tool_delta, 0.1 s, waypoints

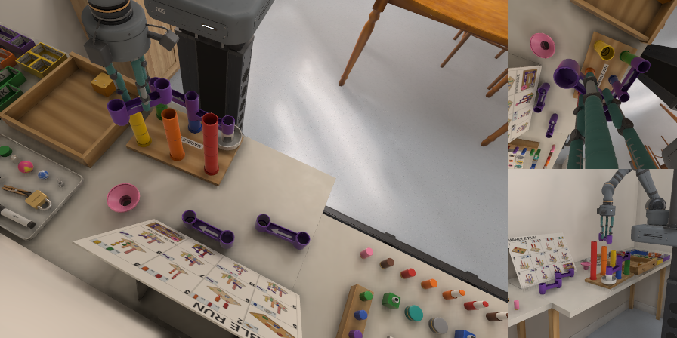R -199 532 466, 0 100 -1, -64 1 76, 38. Base. Camera 791, 9 87 49, 99 -11 0

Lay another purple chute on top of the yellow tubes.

R483547512500499473495 B500500500
